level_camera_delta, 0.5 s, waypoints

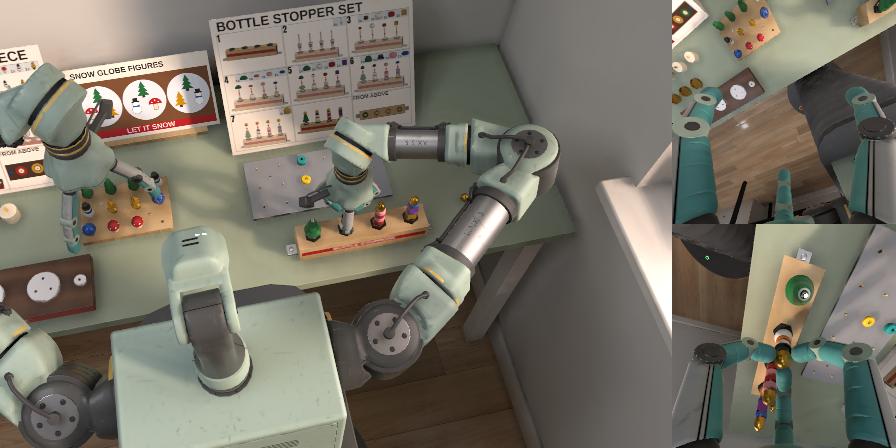R 58 1201 667, 0 100 0, 2 0 100, 21, tips 0 -19 132, 16 9 132, -16 9 132. L -332 940 540, 0 100 0, 98 0 22, 142, tips 0 82 147, 71 -41 147, -71 -41 147. Base. Camera 1315, 3 88 47, 100 -3 0

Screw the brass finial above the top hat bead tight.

R500500499500432500494t500503500i496498500m504498498 L500500500 B500500500
